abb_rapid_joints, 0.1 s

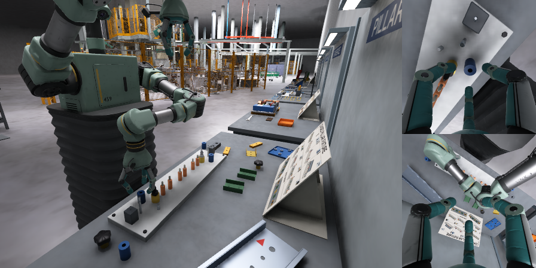R joints 126 4 -78 80 -108 138 124, 378 45 539, 0 0 -100, 0 100 0, 57, tips 0 -36 146, 32 18 146, -32 18 146. L joints 73 -6 -98 100 -142 107 -46, 329 -124 83, 0 1 -100, -50 -87 -1, 57, tips 0 36 147, 32 -18 147, -32 -19 147. Torso joints 449. Base. Camera 801 -543 492, -45 83 -33, 88 48 1
T_ROB_R: MoveAbsJ [126.3,3.7,-77.5,80.3,-107.6,138.1,123.9], vmax, fine, tool0;
T_ROB_R: g_MoveTo 56.6;
T_ROB_R: Set_thumb [0.0,-36.1,146.2];
T_ROB_R: Set_index [31.6,18.0,146.5];
T_ROB_R: Set_middle [-31.5,18.0,146.5];
T_ROB_L: MoveAbsJ [72.7,-6.3,-97.9,100.2,-142.0,106.7,-45.9], vmax, fine, tool0;
T_ROB_L: g_MoveTo 57.4;
T_ROB_L: Set_thumb [0.0,36.5,146.8];
T_ROB_L: Set_index [31.8,-18.2,147.0];
T_ROB_L: Set_middle [-32.0,-18.6,147.0];
Set_torso [448.5];
Set_base [0.0,0.0,0.0];

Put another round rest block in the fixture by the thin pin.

T_ROB_R: MoveAbsJ [126.3,3.6,-77.6,80.2,-107.6,138.1,123.8], vmax, fine, tool0;
T_ROB_R: g_MoveTo 56.7;
T_ROB_R: Set_thumb [0.0,-36.2,146.3];
T_ROB_R: Set_index [31.7,18.2,146.1];
T_ROB_R: Set_middle [-31.7,18.2,146.1];
T_ROB_L: MoveAbsJ [77.5,-0.6,-93.9,105.0,-138.6,109.9,-44.0], vmax, fine, tool0;
T_ROB_L: g_MoveTo 57.8;
T_ROB_L: Set_thumb [0.0,36.7,146.7];
T_ROB_L: Set_index [31.8,-18.4,147.0];
T_ROB_L: Set_middle [-32.1,-18.6,147.0];
Set_base [-0.1,0.1,0.0];
